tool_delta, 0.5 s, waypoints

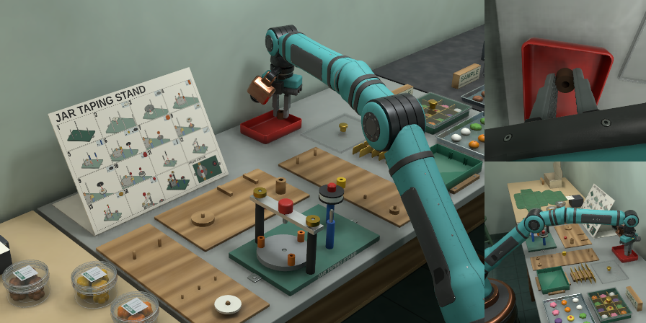R 114 966 2069, 0 100 0, 91 0 -41, 21. Base. Camera 997, 0 48 88, 100 0 0

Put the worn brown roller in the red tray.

R500501524500500500480 B500500500
